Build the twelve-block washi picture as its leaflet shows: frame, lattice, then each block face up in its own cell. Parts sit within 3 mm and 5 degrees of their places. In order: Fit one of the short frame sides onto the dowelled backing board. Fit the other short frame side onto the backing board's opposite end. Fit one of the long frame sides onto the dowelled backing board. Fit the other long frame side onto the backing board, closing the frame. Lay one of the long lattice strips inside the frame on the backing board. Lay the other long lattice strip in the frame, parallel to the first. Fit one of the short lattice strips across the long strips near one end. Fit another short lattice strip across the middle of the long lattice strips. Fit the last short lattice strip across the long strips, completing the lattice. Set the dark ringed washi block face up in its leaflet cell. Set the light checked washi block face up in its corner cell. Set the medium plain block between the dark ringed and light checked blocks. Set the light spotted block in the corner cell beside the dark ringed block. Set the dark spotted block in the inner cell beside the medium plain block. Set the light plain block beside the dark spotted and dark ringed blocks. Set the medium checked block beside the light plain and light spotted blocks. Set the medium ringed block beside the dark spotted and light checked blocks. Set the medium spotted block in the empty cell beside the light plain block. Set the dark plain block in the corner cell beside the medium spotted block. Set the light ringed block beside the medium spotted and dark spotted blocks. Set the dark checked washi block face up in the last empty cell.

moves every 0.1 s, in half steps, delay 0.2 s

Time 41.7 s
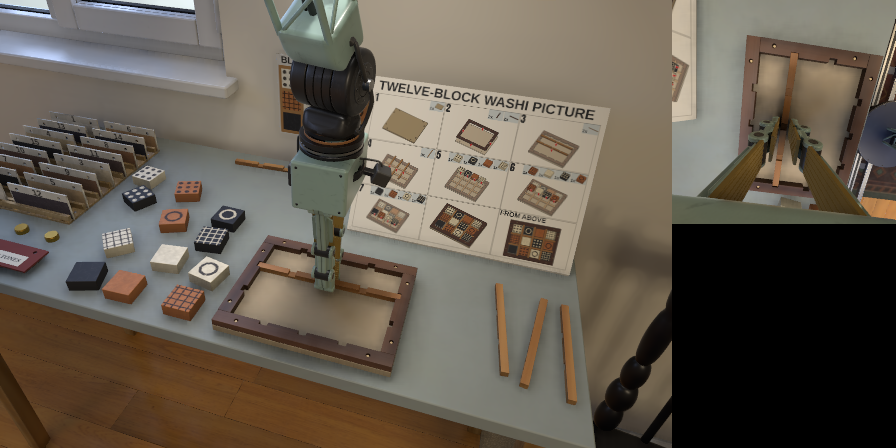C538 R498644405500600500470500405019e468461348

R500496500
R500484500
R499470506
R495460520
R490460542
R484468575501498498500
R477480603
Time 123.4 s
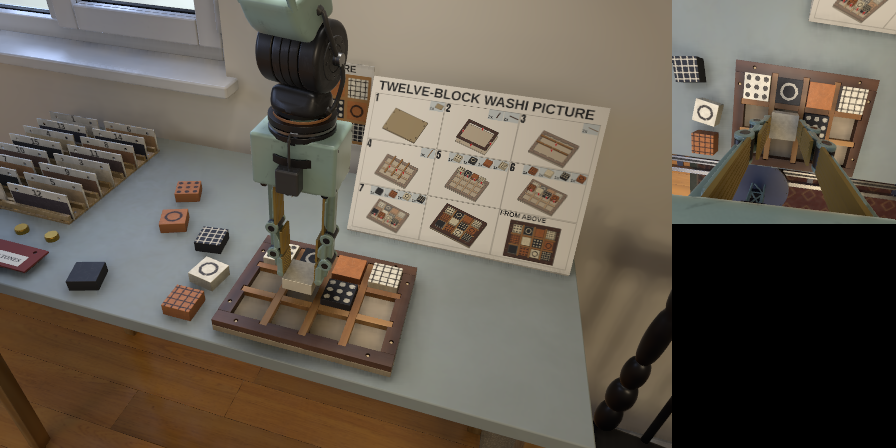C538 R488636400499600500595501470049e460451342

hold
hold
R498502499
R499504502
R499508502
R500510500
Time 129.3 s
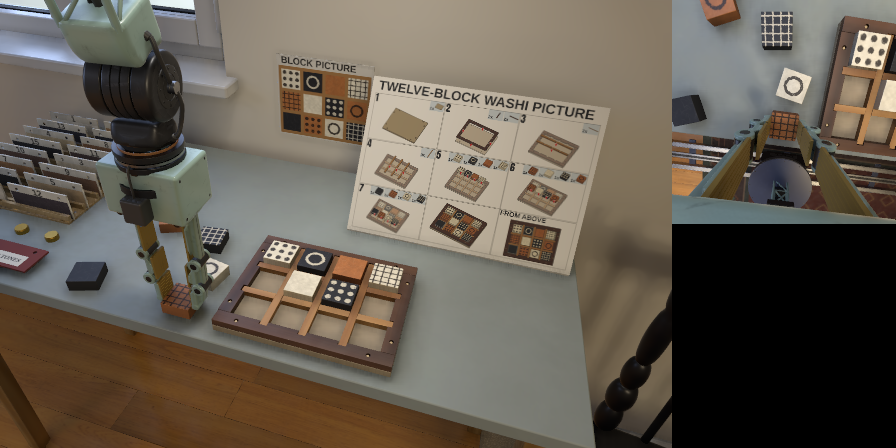C538 R439644394500600500595500470049e430449351

R568456521
R598472532
R613490537
R610502535
R591510528502502496500
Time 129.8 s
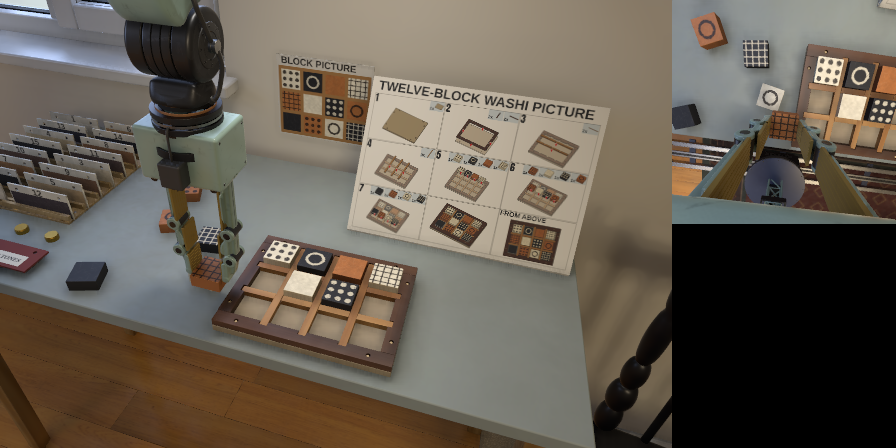C538 R452632398499600500595501470049e437444344

R569516519
R538522510
R515526505
R502520501
hold
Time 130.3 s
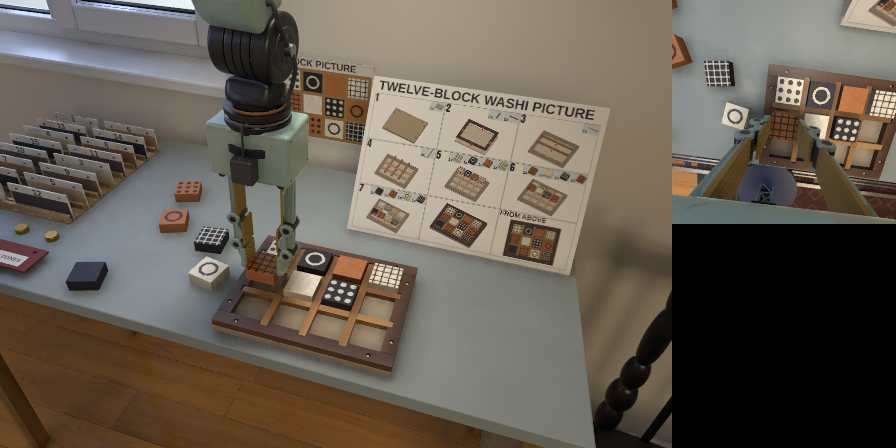C538 R473635404498600500595501469049e450450346

hold
hold
hold
R501502503
R501506503
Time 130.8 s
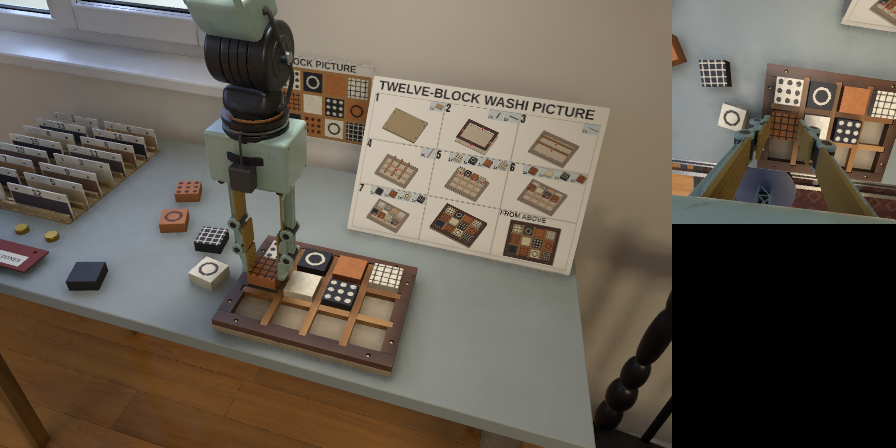C538 R473637404500600500595500470049e450452347

R499510502
R500510500
R500510500
R500510500
R498510499
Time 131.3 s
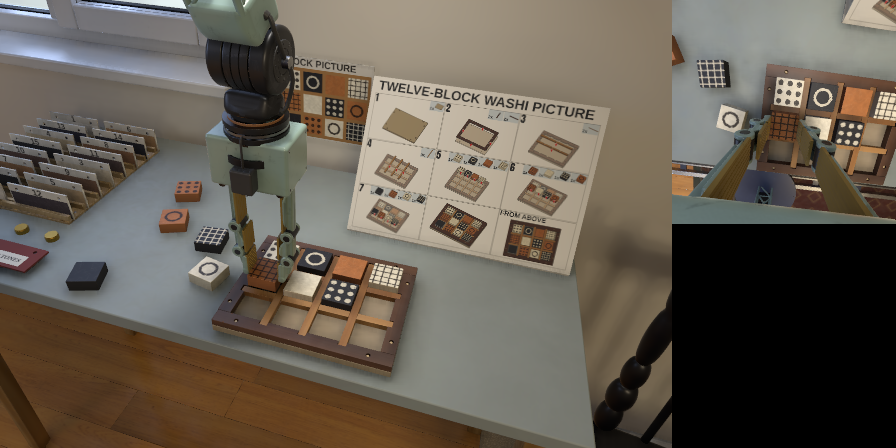C538 R473639405500600500595500470049e451453348

R500510500
R500510500
R500510500
hold
hold
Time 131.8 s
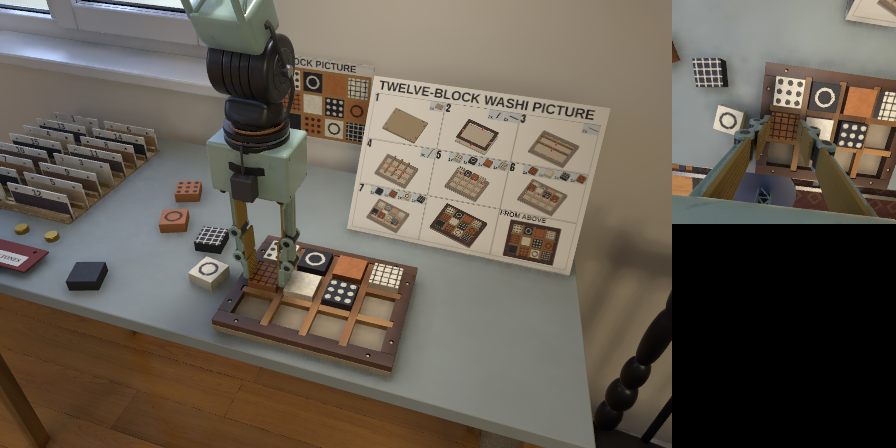C538 R473641405500600500595500470049e451454349

R500500500
hold
hold
hold
R500500500500500500510
R500500500500500500505
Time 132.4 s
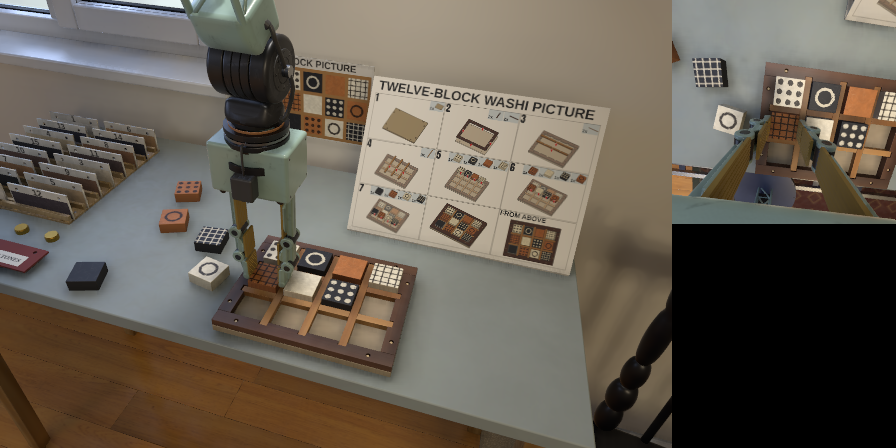C538 R473641405500600500595500470049e451454349

hold
hold
hold
hold
R500496500
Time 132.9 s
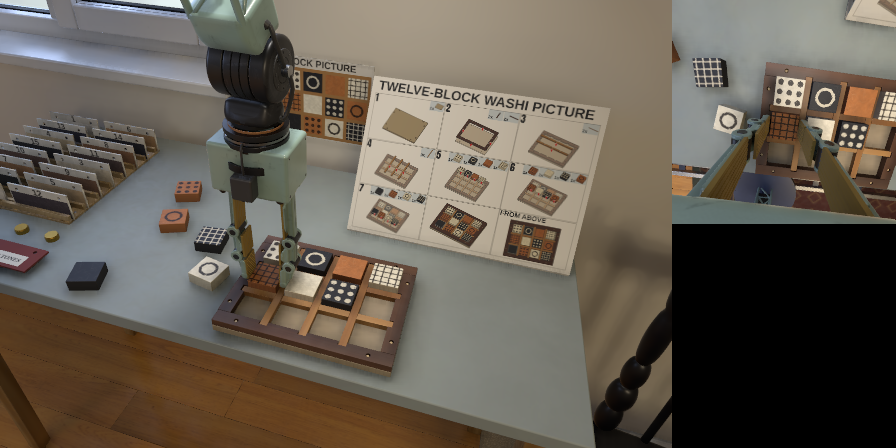C538 R473641405500600500595500470054e451454349

R499484502
R493472505
R482470513500496500500
R467476530500492500513
R444484553500486500500
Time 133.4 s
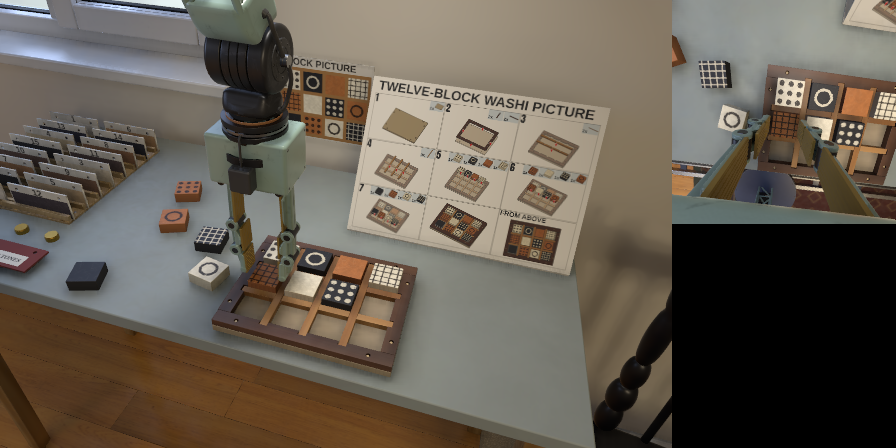C538 R472637405500600500595500470054e450452348

R422490570498482499500
R406496585500478500500
R399500588500478500500
R399502590502476501500
R400502591501476503500
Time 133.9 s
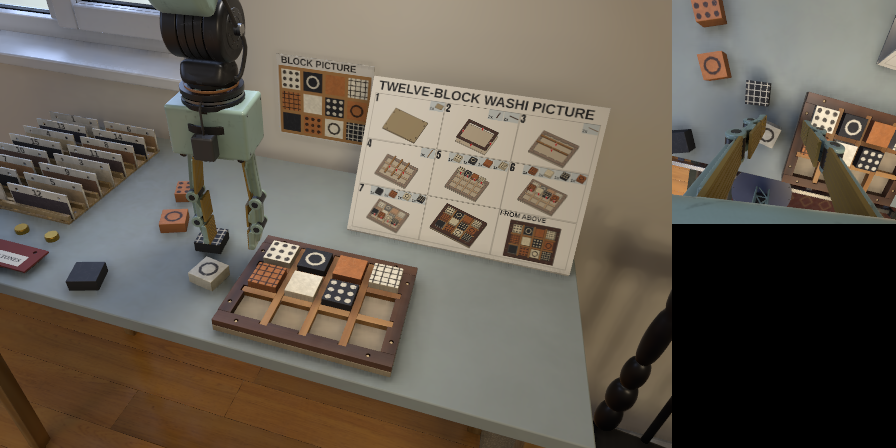C538 R454634421501600499599499484067e438453353

R401502589503478504500
R408504584504480502500
R422510570504482502500
R442516553504484502500
R466520532
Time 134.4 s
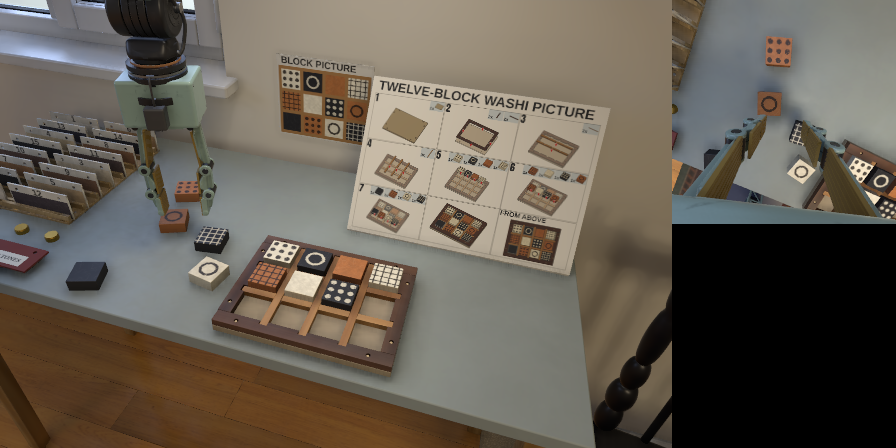C538 R429634443501600498600499504067e421462364

R483518516504496504500
R496512507
hold
R501500498502500501500
hold
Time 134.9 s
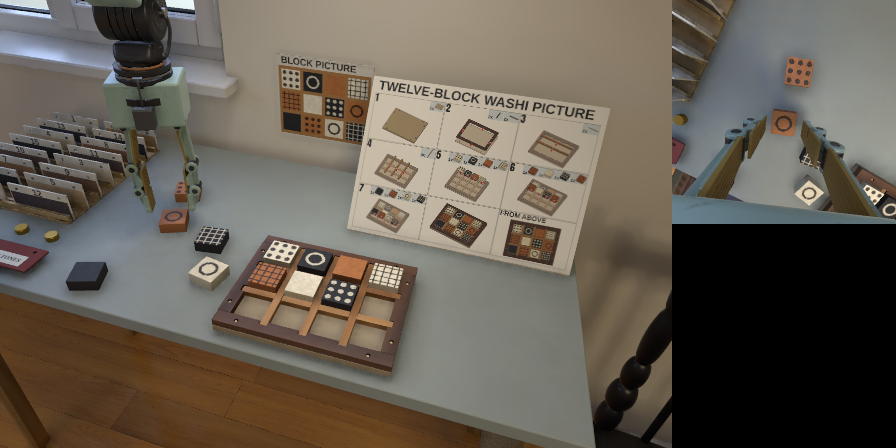C538 R422638450500600499600500510067e416468369

hold
R500514500
R501526498
R501532498
R501526498
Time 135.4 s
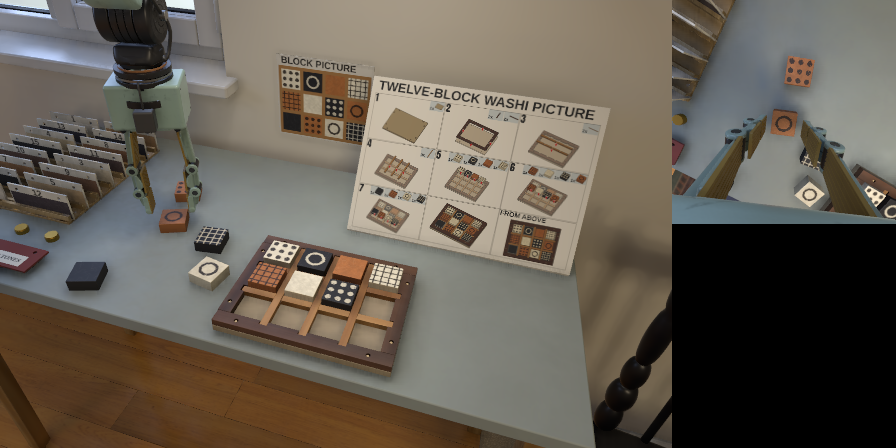C538 R422640449500600500599500510067e416468369

R500516500
R499508502500500500460
R500502500500500500460
R500500500500500500460
R500500500500500500460
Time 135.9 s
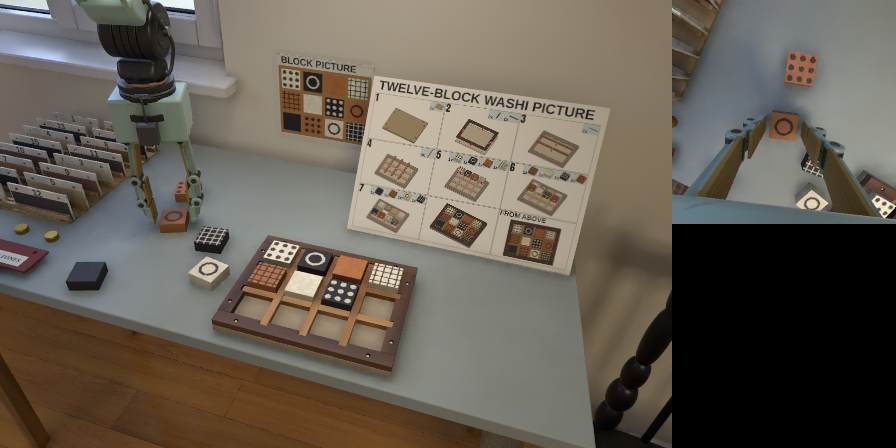C538 R422645449500600500599500510066e416472371

R500500500500500500460
R500500500500500500490
R500498500500500500490
R500484500500500500490
R501470498
R511452492500502500500
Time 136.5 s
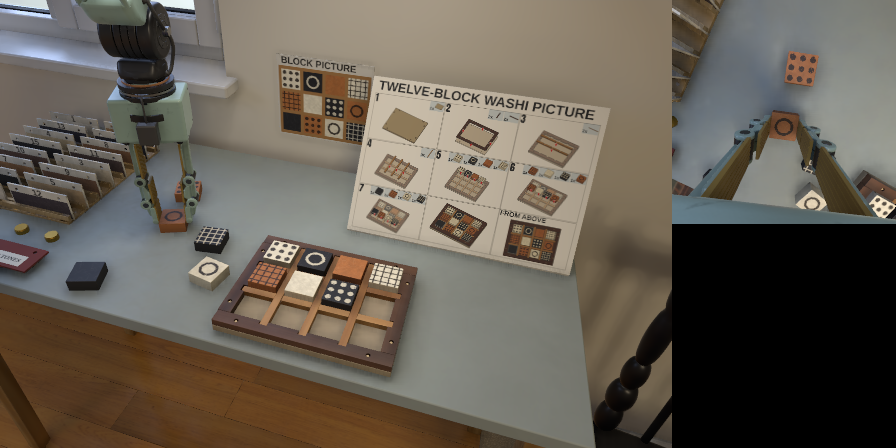C538 R422645449500600500600500510049e416472371

R526448484500504500500
R556456465500506500500
R582470449500510500500
R599484438497512501500
R608492433497514501500
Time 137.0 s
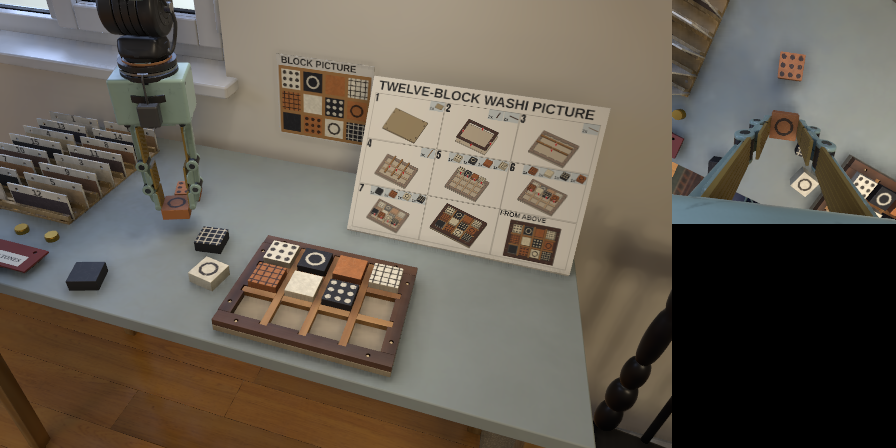C538 R427634446500600501600500508049e419463365

R611498431496514498500
R611500431496512498500
R609500430496512498500
R609502430496514498500
R609500432499514497500
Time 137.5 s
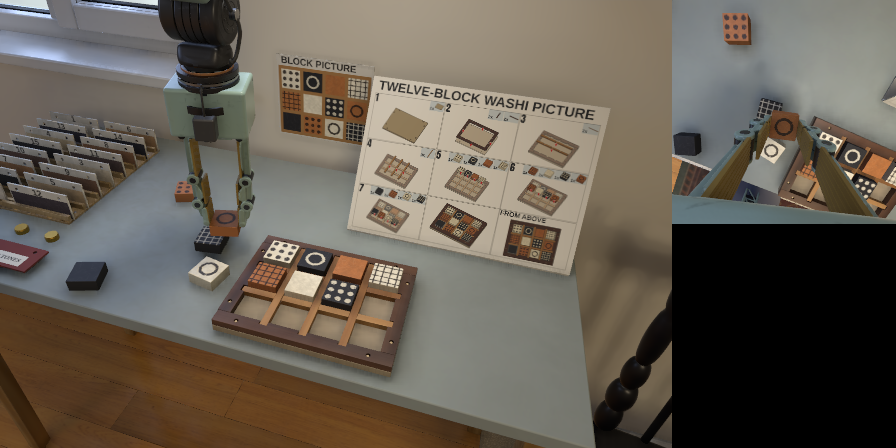C538 R455632429499600501600501496049e437456355

R610498433499514497500
R609500430497514496500
R611500431496514498500
R610502433496512498500
R608500433497512496500
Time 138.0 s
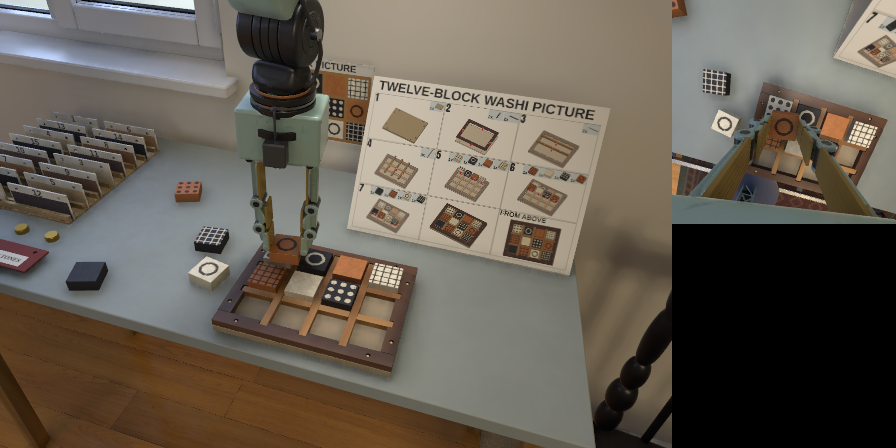C538 R484632411499600501599501484049e456453346

R601502437497512496500
R591506443497512496500
R574510455497510496500
R555516467497506496500
R529520483
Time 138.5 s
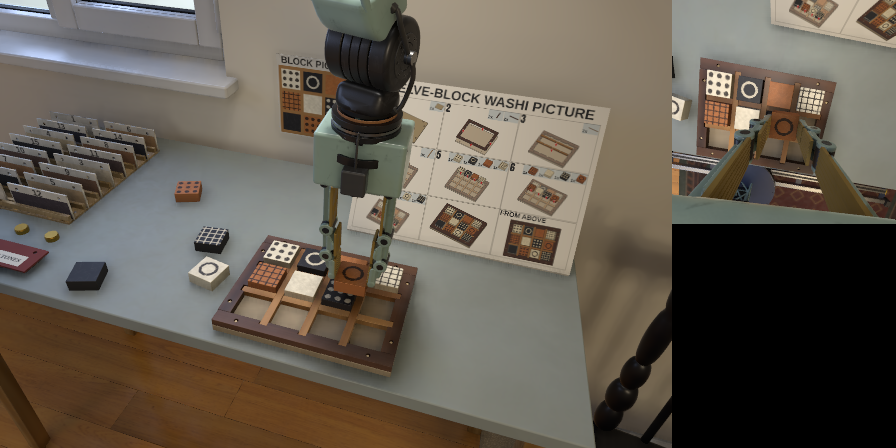C538 R510632395498600501596502473049e473452336

R510524494499502497500
R500516500
hold
hold
hold
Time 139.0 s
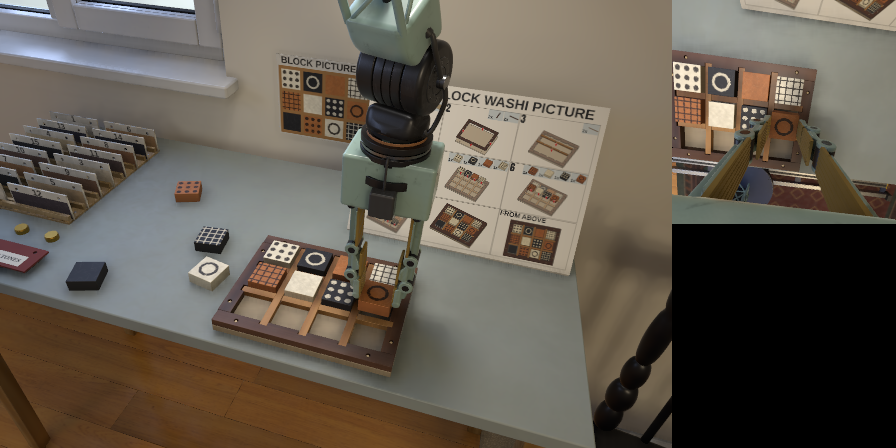C538 R518637390499600500595501469049e479456335

R502502501
R502504501500498500500
R502506501
R502508501
R502510501
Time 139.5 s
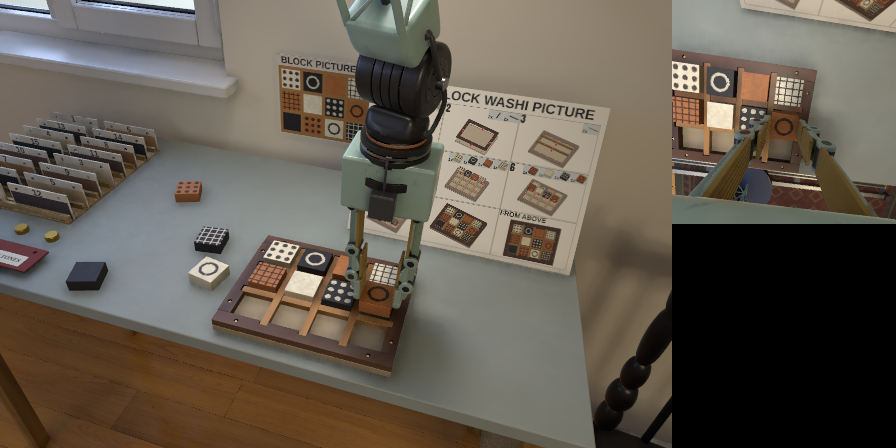C538 R518637390500600500595500470049e479456336

R500510500
R498510499
R498510499
R500510500
R500508500
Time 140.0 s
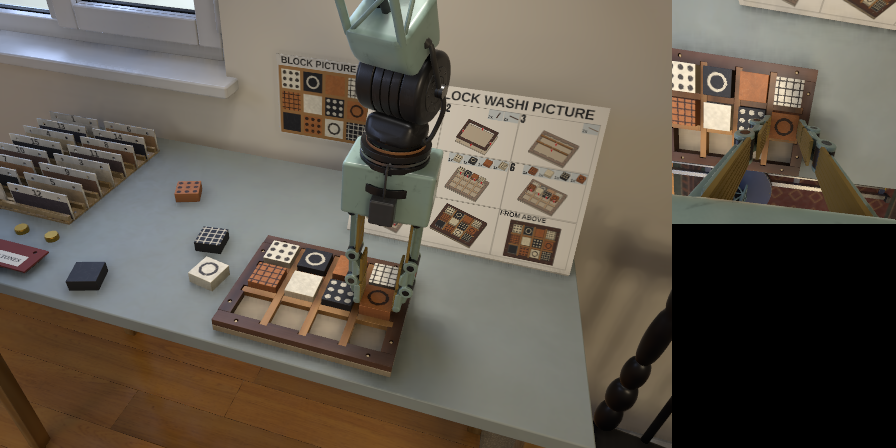C538 R518640390500600500595500470049e480457337

R500506500
hold
hold
R500500500
hold
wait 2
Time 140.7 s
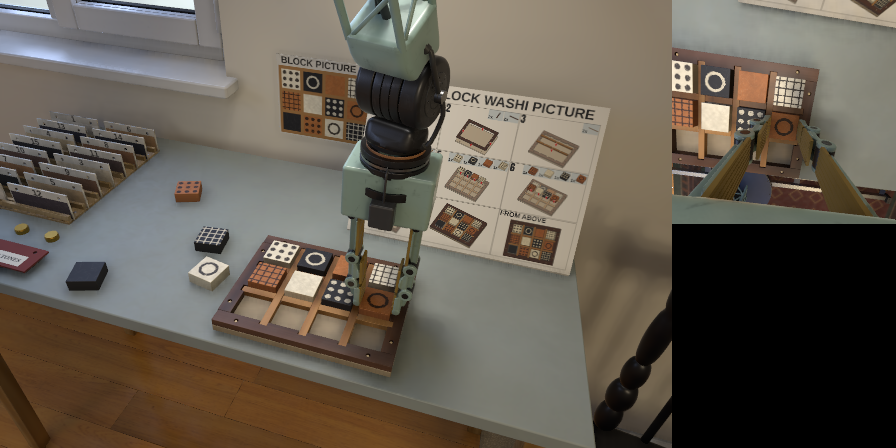C538 R518641390500600500595500470049e480458337

R500500500500500500510
R500500500500500500505
hold
hold
R500496500
R500482500
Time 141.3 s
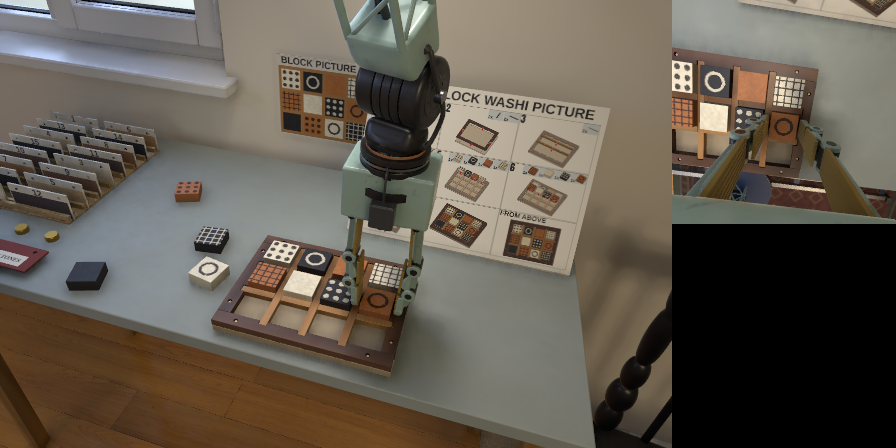C538 R518641390500600500595500470055e480458337

R496470503
R484468514500498500500
R465478534500496500513
R440486557500492500500
R420490574500490500500
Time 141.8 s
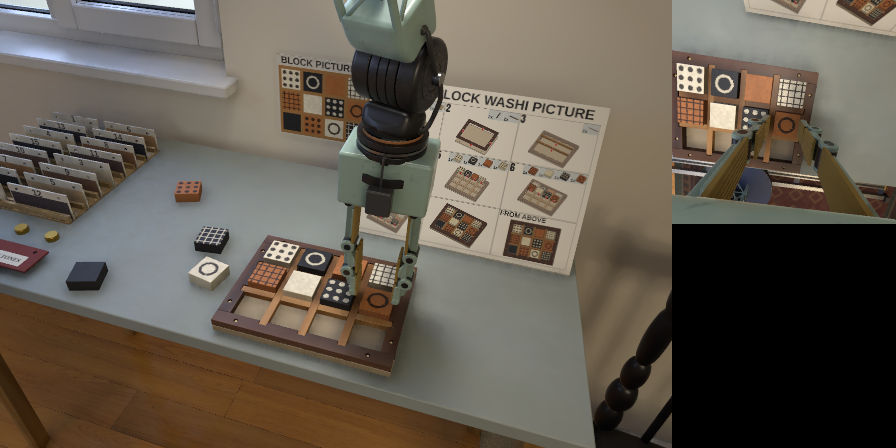C538 R517636391500600500596500471054e478455336

R405496586500488500500
R399500593500488500500
R396500595500488500500
R397502593501488503500
R397500593503488504500
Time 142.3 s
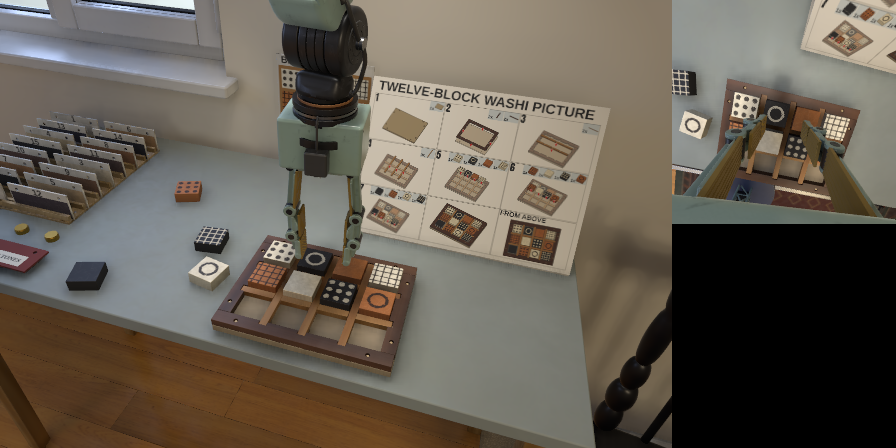C538 R494634412501600499598499480067e463456346

R397502593504488502500
R397500593504488502500
R397502593504488502500
R399502594503488504500
R396500595503488504500
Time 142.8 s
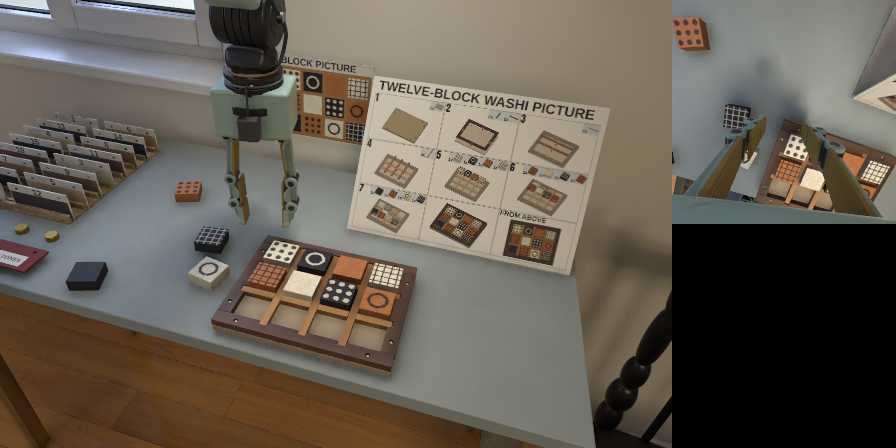C538 R469634434501600499599499490067e445462359

R398502596504488502500
R399502594504488502500
R400502591504488502500
R408506585504488502500
R418508573504490502500
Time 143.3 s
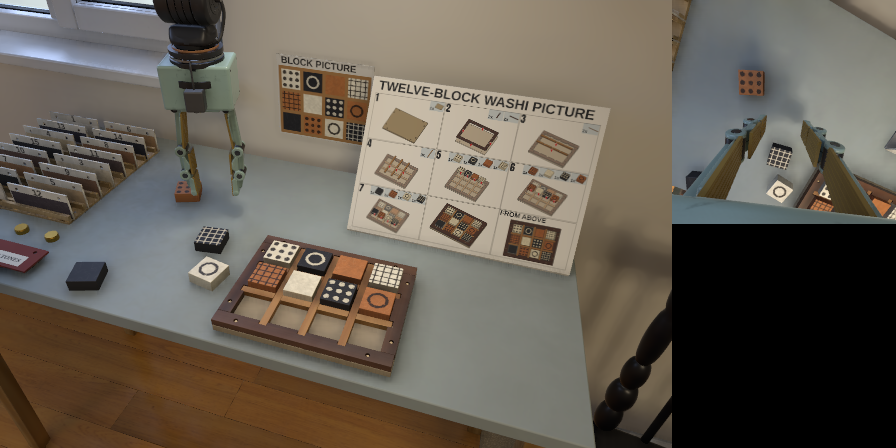C538 R440634460501600498600499501067e428473370

R438516556504492502500
R464520536
R484520519505498503500
R496512507
hold
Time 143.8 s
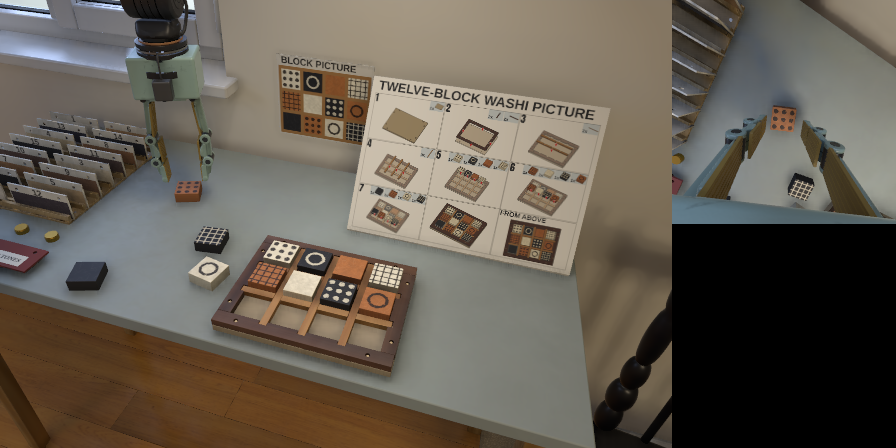C538 R423637475501600498600499508067e416485379

hold
hold
R500500500
R500504500
R500516500
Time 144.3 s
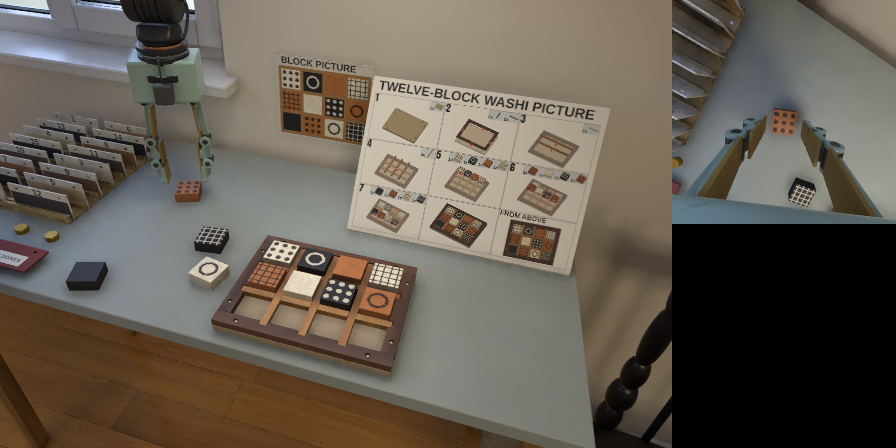C538 R423638475500600500600500508067e416485379

R500528500
R500530500500498500500
R500524500
R500514500
R500506500500500500460
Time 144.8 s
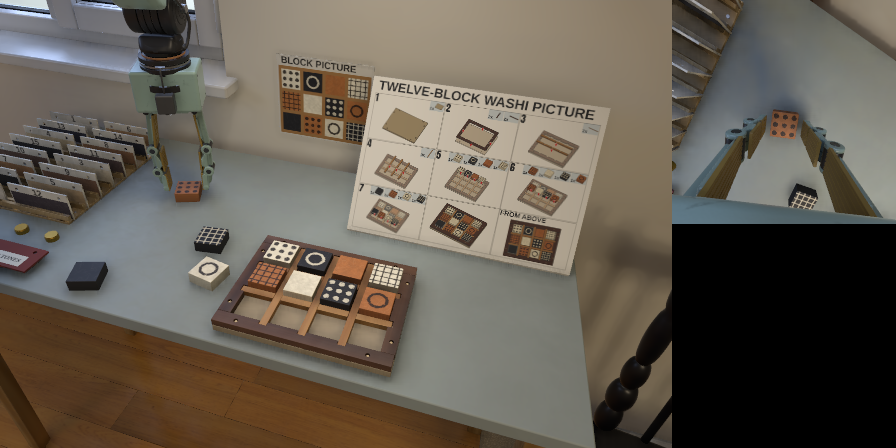C538 R423643475500600500600500509067e416488380

R500500500500500500460
R500500500500500500460
R500500500500500500460
R500500500500500500490
R500500500500500500490
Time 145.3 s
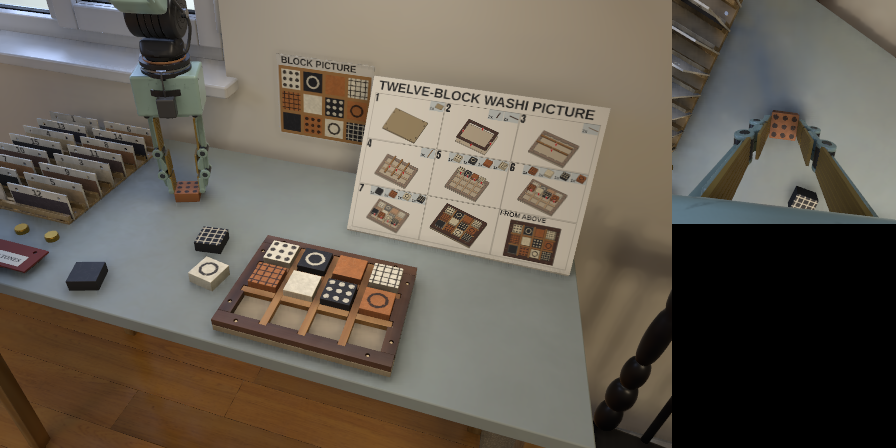C538 R423645475500600500600500509049e416489381

R500494500500500500490
R500478500
R503460495500502500500
R512446481500504500500
R528448458500506500500
R549460426499508502500
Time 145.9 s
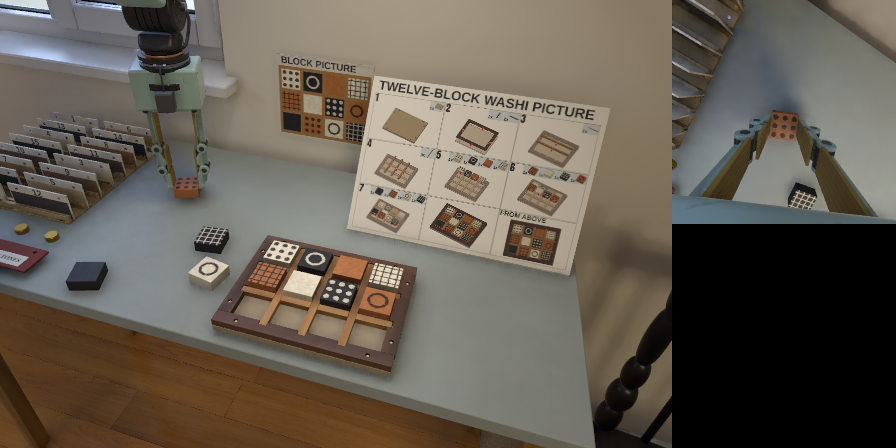C538 R423640475500600500600500509049e416486379

R566476401497512501500
R572490389497514501500
R574496385496514500500
R575500383494514499500
R577500384494514499500
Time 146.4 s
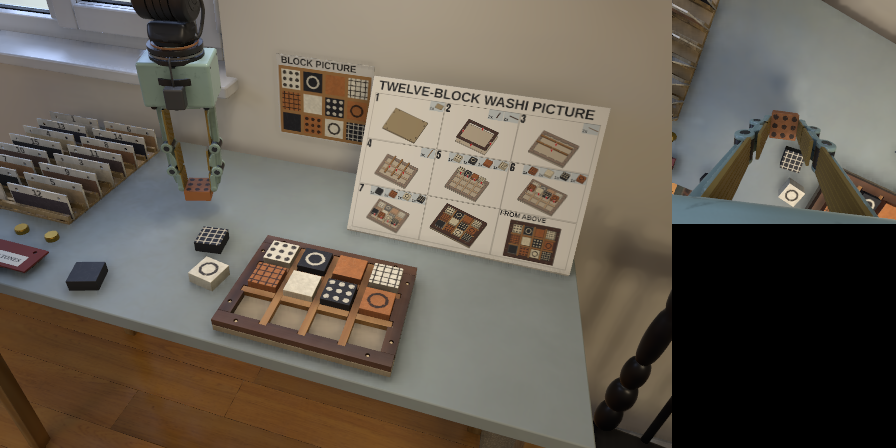C538 R436632456500600503600500500049e424468367

R577500384494514499500
R577500382496514500500
R577500384496514500500
R577500384496514500500
R575500383494516499500
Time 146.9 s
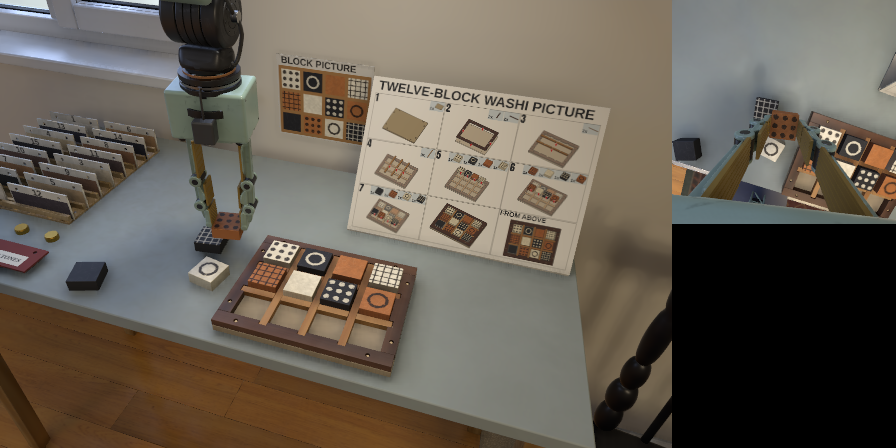C538 R456632426500600502599501488049e438454354

R573500387494516499500
R570502392494514499500
R563506406495510497500
R550512424496508498500
R534518446496506498500
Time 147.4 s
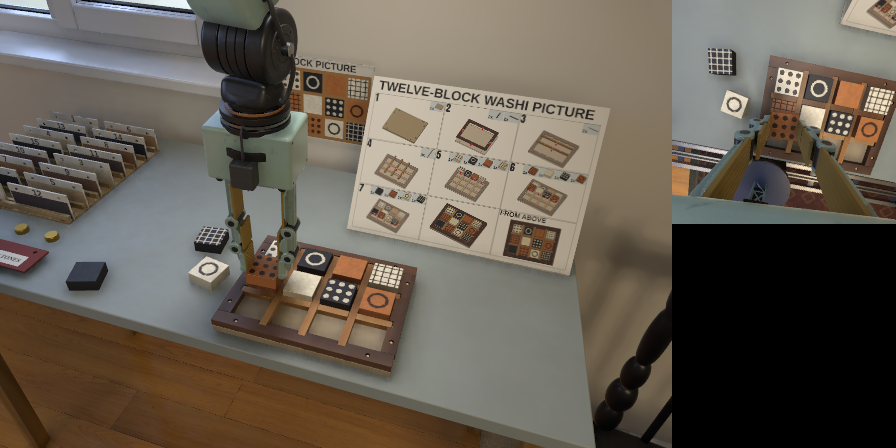C538 R475632397499600502597501475049e452446340

R519524471496504498500
R506524492
R502516501
R502504501498500499500
hold
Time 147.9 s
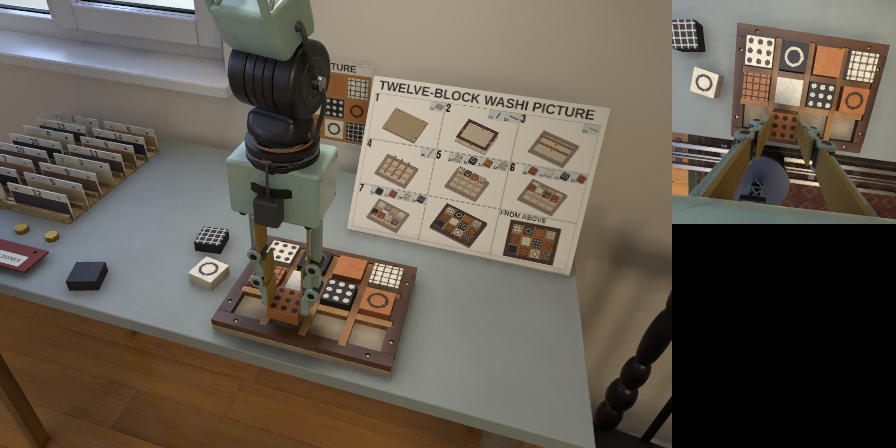C538 R483636384499600501595501470049e459446337

hold
hold
R500504500
R501506503
R501508503
R500508500
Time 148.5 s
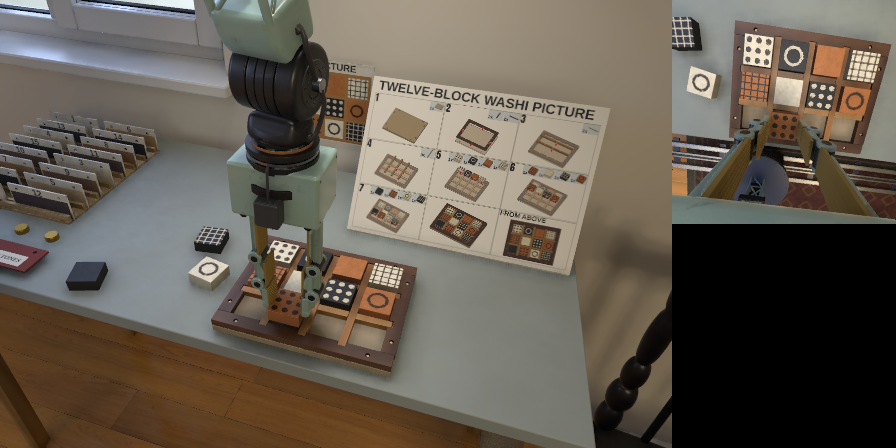C538 R483637385500600500595500470049e459447338

R500510500
R500510500
R500510500
R500510500
R500510500
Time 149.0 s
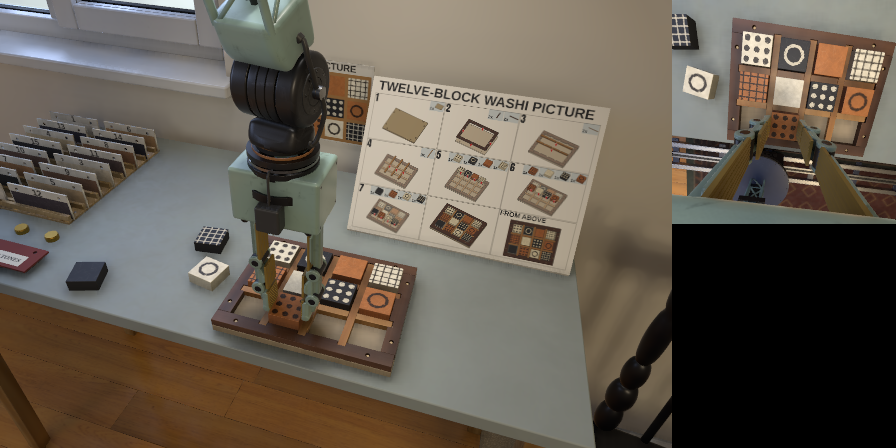C538 R483639385500600500595500470049e460448339

R500508500
hold
hold
R500500500
hold
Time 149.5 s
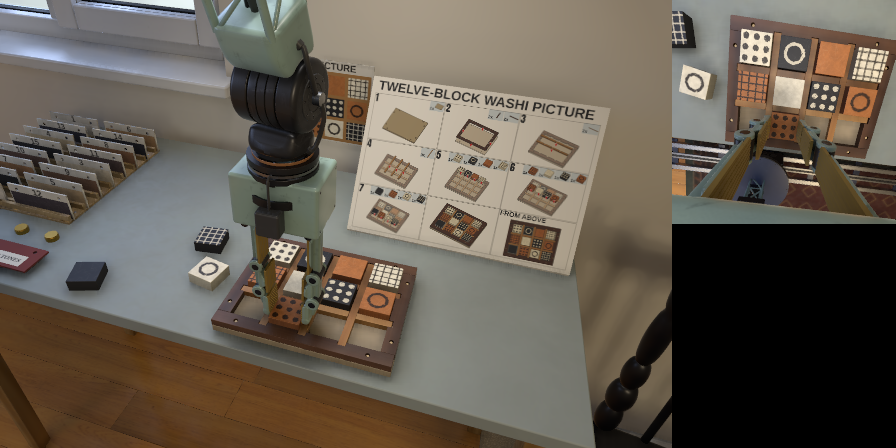C538 R483641385500600500595500470049e460450341

hold
hold
R500500500500500500510
R500500500500500500508
hold
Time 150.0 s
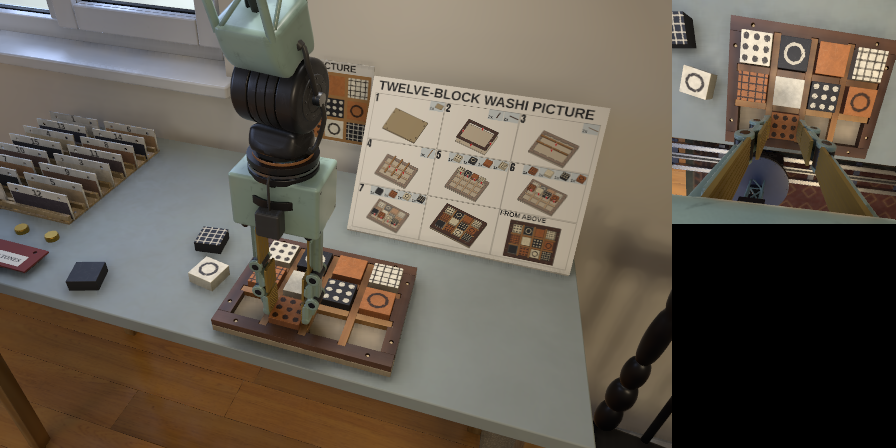C538 R483641385500600500595500470049e460450340

hold
R500498500
R500486500
R497474501
R485470504500498500500
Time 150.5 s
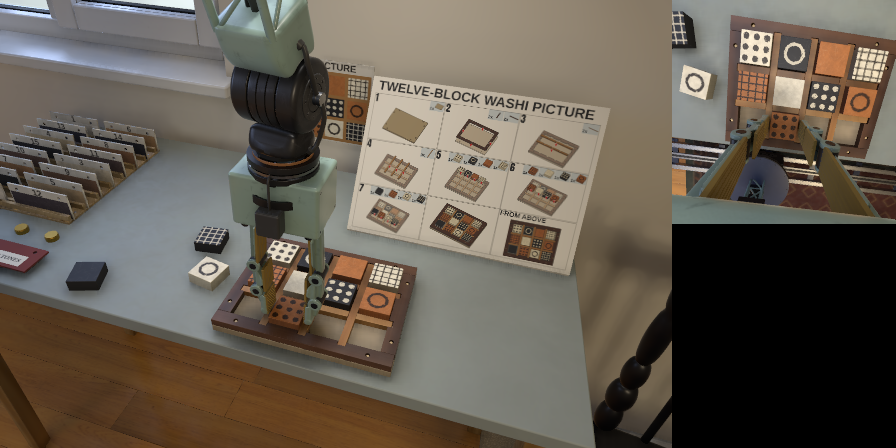C538 R483641385500600500595500470057e460450340

R466474510500496500510
R436482519500494500500
R409488526500490500500
R387496533500488500500
R376498533500486500500
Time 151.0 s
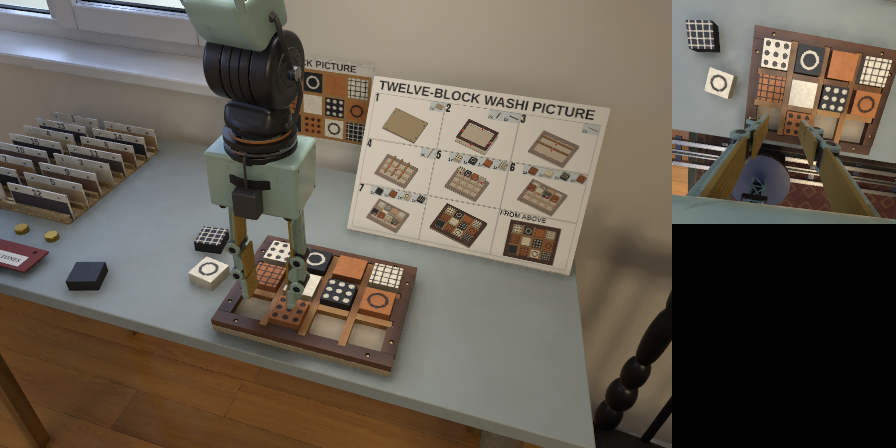C538 R474634387500600500596500473063e454445338

R373500534499486502500
R372500536501486503500
R374500537500486504500
R372500536500486504500
R371500538500486504500
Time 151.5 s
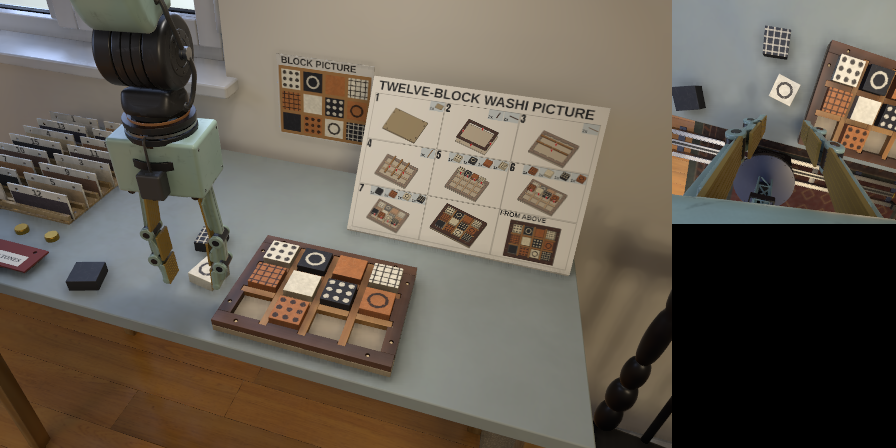C538 R442634396502600500599498485067e432444344

R372500536501486503500
R377502534503486504500
R384504533502486505500
R401508528502488505500
R419512522500492504500
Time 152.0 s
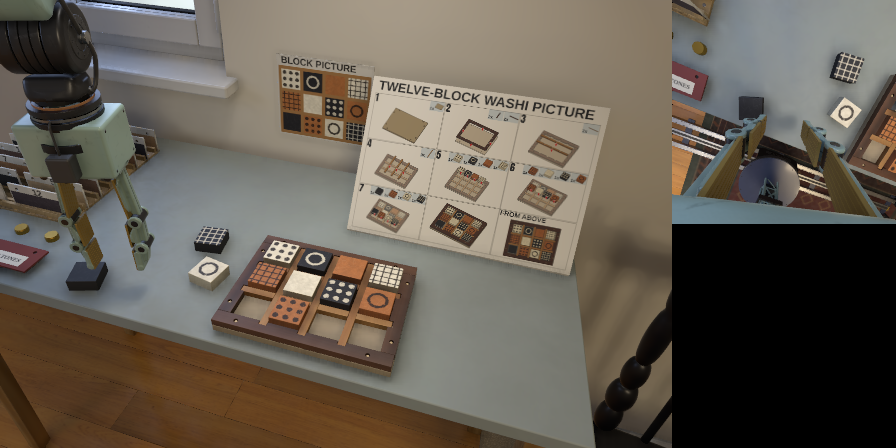C538 R413634404502600500600498496067e409445349

R448518514500494504500
R474520507
R492514503
hold
hold
